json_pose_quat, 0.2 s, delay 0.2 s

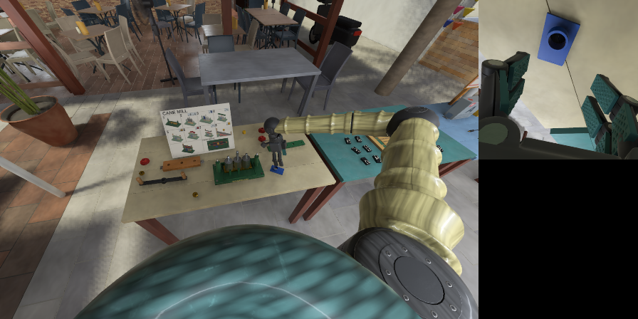R 636 -431 100, -22 -28 -93, 78 -63 0, 76. Base. Head -17 51. Camera 123 -23 842, 60 -18 -78, -29 -96 0
{"arm": {"position": [0.636, -0.431, 0.100], "rotation": [0.078, 0.887, 0.425, -0.162], "gripper": 0.076}, "base": [0.000, 0.000, 0.000], "head": [-0.296, 0.889]}

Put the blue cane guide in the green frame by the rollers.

{"arm": {"position": [0.631, -0.414, 0.090], "rotation": [0.061, 0.883, 0.452, -0.115]}}
